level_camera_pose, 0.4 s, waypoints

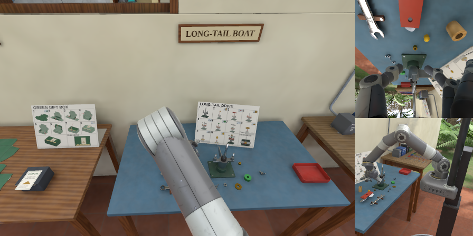R 120 804 612, 55 83 9, -8 -6 99, 53, tips 0 -39 176, 30 124 157, 0 37 178, -30 120 161. Base. Camera 927, 0 63 78, 100 0 0
R530701403555583509492494599053t500500500i500500500m500500500r500500500 B500500500

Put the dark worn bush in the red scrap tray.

R564695407555583509492494599054t500499500r500506494
